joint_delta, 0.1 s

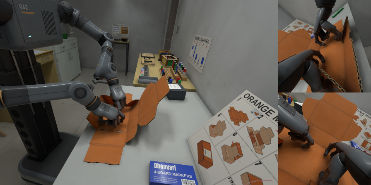R joints 8 35 -38 105 16 -52 42, 535 -137 812, 0 17 -99, 99 15 2, 33, tips 17 13 110, 27 80 112, 6 44 75, -13 40 67. L joints 47 40 -85 100 17 -43 53, 518 -8 807, 8 6 -100, -74 68 -2, 34, tips 18 -12 110, 27 -82 112, 6 -44 75, -13 -40 67. Torso joints 716. Base. Camera 737 -596 1249, -16 87 -47, 97 22 8

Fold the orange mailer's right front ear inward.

R487493497507476503510499t502500501i500500500m500500501r500499500 L505488491482515494493503t500501500i501494503m500501500r500500500 B500500500
